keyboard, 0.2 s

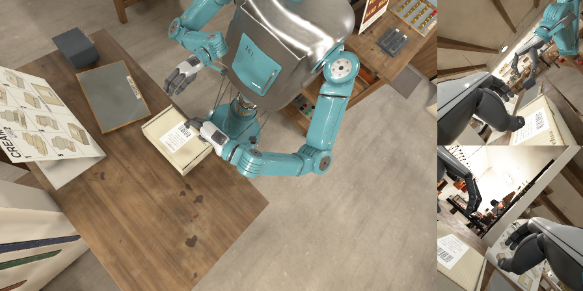R -49 646 427, -48 73 -48, -52 -68 -52, 30, tips 15 25 124, 21 69 125, 4 69 125. L 32 663 292, -51 79 35, 65 62 -45, 46, tips 16 -16 124, 21 -77 126, 5 -77 125. Base. Camera 822, 15 93 34, 99 -16 0

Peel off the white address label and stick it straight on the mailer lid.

L> d27 r14 s30
